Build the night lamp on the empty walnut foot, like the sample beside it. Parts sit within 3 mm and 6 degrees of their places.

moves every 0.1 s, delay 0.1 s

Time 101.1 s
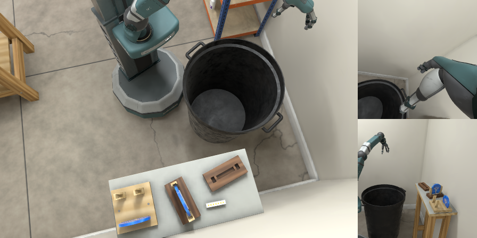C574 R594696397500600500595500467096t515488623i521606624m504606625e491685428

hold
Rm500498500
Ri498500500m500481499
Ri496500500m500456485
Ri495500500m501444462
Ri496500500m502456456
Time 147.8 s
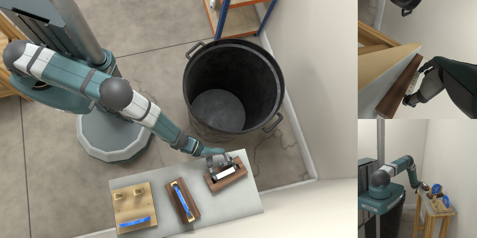C574 R541767269545528415588500547052t515501625i515592625m506544570e449673319

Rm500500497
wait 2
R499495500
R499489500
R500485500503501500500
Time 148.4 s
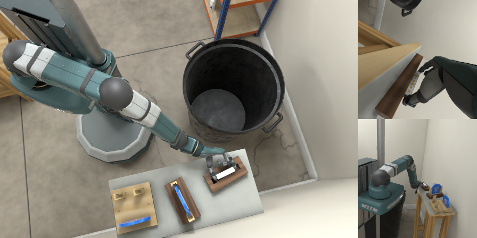C574 R541766269545529415588500547052t515501625i515592625m506544566e449673319

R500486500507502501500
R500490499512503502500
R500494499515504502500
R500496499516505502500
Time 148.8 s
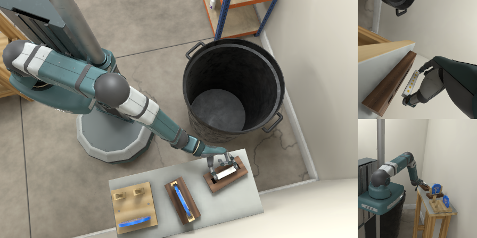C574 R541761269541540418590496543050t515502625i515590626m506544566e448664319

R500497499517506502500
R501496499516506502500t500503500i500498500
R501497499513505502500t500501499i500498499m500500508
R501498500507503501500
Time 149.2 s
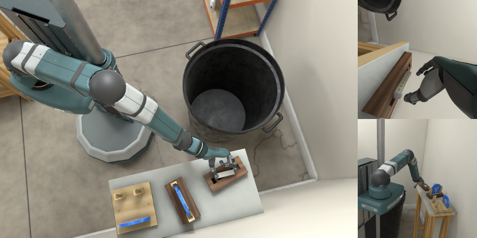C574 R541760269534557426593490535041t516508625i515584626m506544566e447661319

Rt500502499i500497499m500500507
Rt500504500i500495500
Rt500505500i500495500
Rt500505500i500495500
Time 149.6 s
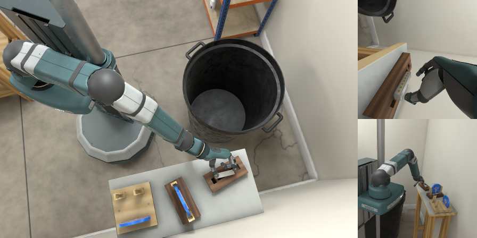C574 R541760269532562429594488532036t516511624i515579625m506544574e446660319

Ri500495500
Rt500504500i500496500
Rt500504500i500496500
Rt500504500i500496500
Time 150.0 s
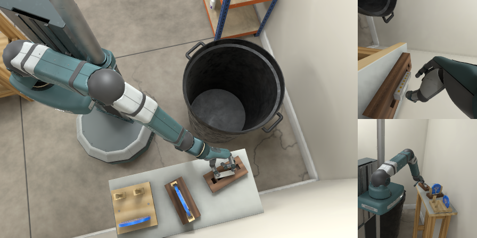C574 R541760269532562429594488532029t516515624i515574625m506544574e446660319

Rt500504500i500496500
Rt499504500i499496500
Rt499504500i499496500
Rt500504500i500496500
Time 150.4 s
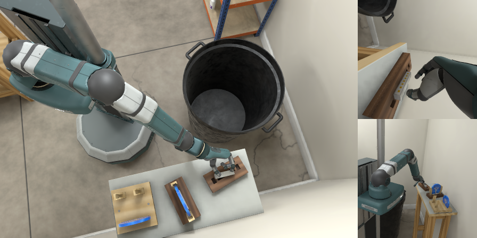C574 R541760269532562429594488532022t516520624i515570625m506544574e446660319

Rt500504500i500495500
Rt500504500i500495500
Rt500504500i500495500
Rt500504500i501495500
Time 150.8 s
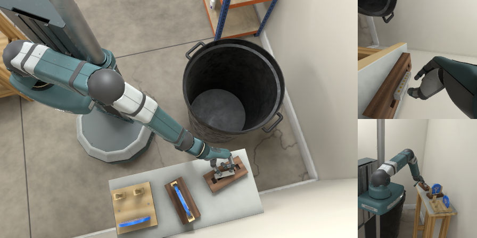C574 R541760269532562428594488532015t515524624i515565625m506544574e446660319

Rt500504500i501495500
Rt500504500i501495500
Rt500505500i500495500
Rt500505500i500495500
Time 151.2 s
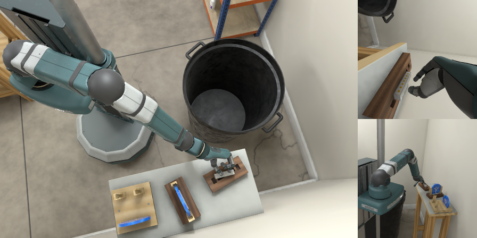C574 R541760269532562428594488532008t515529624i516560625m506544574e446660319

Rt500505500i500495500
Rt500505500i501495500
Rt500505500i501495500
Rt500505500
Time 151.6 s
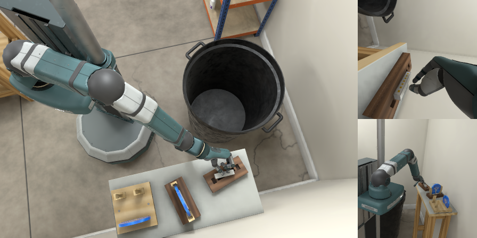C574 R541760269532562428594488532000t516534624i516554626m506544574e446660319

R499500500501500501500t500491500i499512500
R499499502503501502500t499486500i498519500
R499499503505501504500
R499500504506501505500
